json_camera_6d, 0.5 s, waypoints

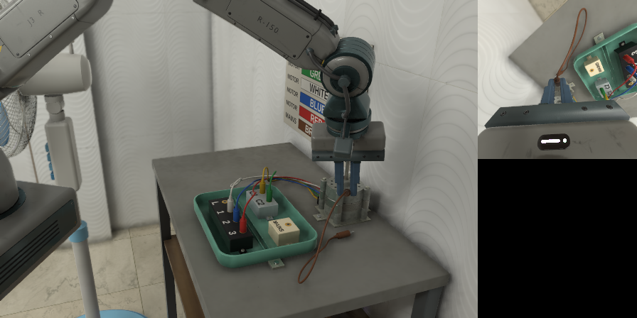R 187 49 732, 14 80 58, -97 1 23, 11. Base. Camera 491, 0 -92 -40
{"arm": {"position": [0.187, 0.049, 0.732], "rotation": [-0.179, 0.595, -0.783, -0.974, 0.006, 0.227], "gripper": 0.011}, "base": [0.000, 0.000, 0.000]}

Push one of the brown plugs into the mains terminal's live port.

{"arm": {"position": [0.132, 0.017, 0.769], "rotation": [-0.076, 0.250, -0.965, -0.993, 0.067, 0.095], "gripper": 0.000}, "base": [0.000, 0.000, -0.001]}
